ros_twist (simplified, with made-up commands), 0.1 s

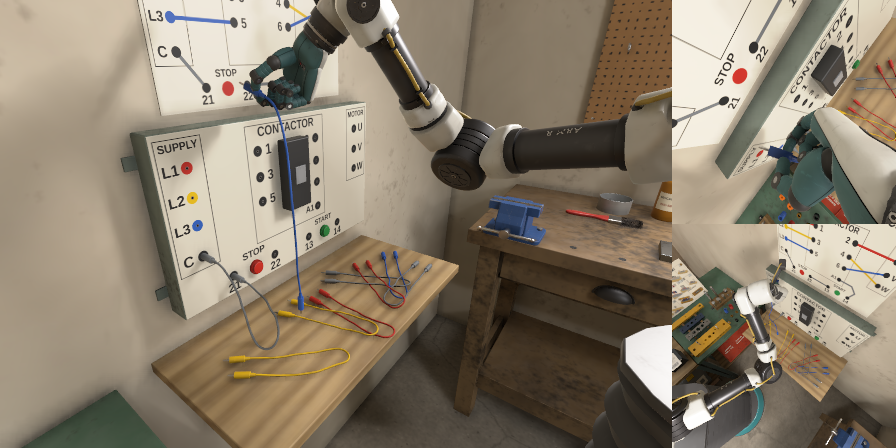R 506 -550 502, 88 22 -41, -13 -73 -67, 0, tips 19 38 105, 18 60 107, 6 45 63, -10 42 56, -22 41 51. Base. Camera 471 105 549, -14 -90 -41, -99 16 -2

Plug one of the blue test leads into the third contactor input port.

twist: {linear: {x: 0.007, y: 0.022, z: 0.000}, angular: {x: 0.08, y: -0.06, z: 0.09}}
gripper: {position: 0.000}
thumb: {thumb_x: 0.000, thumb_y: 0.000, thumb_z: 0.000}
index: {index_x: 0.000, index_y: 0.000, index_z: 0.000}
middle: {middle_x: 0.000, middle_y: 0.000, middle_z: 0.000}
ring: {ring_x: 0.000, ring_y: 0.000, ring_z: 0.000}
little: {little_x: 0.000, little_y: 0.000, little_z: 0.000}
cmd_vel: {linear: {x: 0.000, y: 0.000}, angular: {z: 0.00}}
